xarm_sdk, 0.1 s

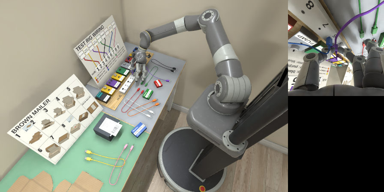R 687 -21 858, 8 47 -88, -95 31 8, 5, tips 0 -15 175, 30 94 177, 0 14 177, -30 95 176. Base. Camera 64 595 1777, 37 -44 -82, -76 -65 0
arm.set_servo_cartesian([687.3, -21.2, 858.0, 175.0, 27.9, -110.4])
arm.set_gripper_position(28)
arm.move_thumb(0.0, -14.6, 174.9)
arm.move_index(30.3, 94.4, 176.7)
arm.move_middle(0.0, 13.7, 177.2)
arm.move_ring(-30.3, 94.7, 175.9)
base.move(0.0, 0.0, 0.0)

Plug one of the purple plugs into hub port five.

arm.set_servo_cartesian([687.5, -21.1, 857.2, 175.0, 27.8, -110.4])
arm.set_gripper_position(0)
arm.move_thumb(0.0, -5.6, 170.4)
arm.move_index(30.3, 107.8, 169.7)
arm.move_middle(0.0, -2.8, 169.2)
arm.move_ring(-30.3, 108.7, 168.9)
base.move(0.2, 0.0, 0.0)
